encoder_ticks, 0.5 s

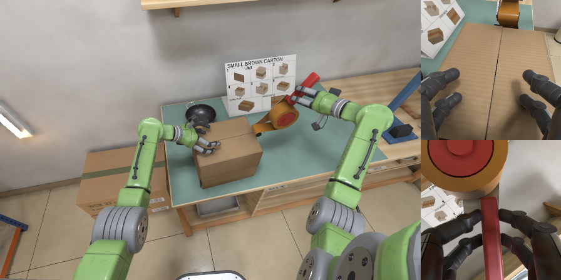R joints 36 9 43 63 85 -89 -83, 676 -370 1104, 84 41 -35, -16 81 56, 15, tips 19 -16 145, 18 15 146, -18 16 146, -18 -15 145. L joints -5 1 56 36 77 -85 42, 621 -40 951, 28 -77 -56, -94 -34 0, 80, tips 18 48 147, 18 -48 147, -18 -48 147, -18 48 147. Torso joints 754. Base. Head -4 52. Camera 106 -7 1594, 62 -4 -79, -7 -100 0
2452,2147,2540,2761,3014,1031,1106,15,19,-16,145,18,15,146,-18,16,146,-18,-15,145,1990,2061,2686,2460,2919,1084,2527,80,18,48,147,18,-48,147,-18,-48,147,-18,48,147,754,0,0,2048,2003,2638

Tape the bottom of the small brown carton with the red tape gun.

2400,2065,2565,2865,2908,1068,1059,0,18,18,125,17,-30,112,-19,-30,111,-19,27,118,1987,2061,2674,2457,2910,1094,2516,80,18,49,147,18,-48,147,-18,-51,147,-18,49,147,753,0,0,2048,2004,2638
